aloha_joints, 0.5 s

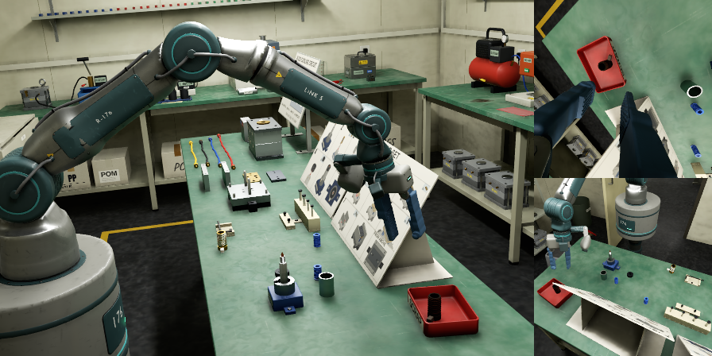R joints -5 51 71 -1 45 -46, 765 57 181, 22 0 -98, -77 62 -17, 44. Torso joints 247. Base. Camera 475 -1077 684, 2 95 -30, 100 -4 -7
[-0.084, 0.897, 1.245, -0.025, 0.777, -0.805, 0.49, 0.247, 0.000, 0.000, 0.000]

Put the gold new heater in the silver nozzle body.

[-0.280, 0.726, 1.587, -0.077, 0.678, -0.747, 0.49, 0.247, 0.000, 0.000, 0.000]
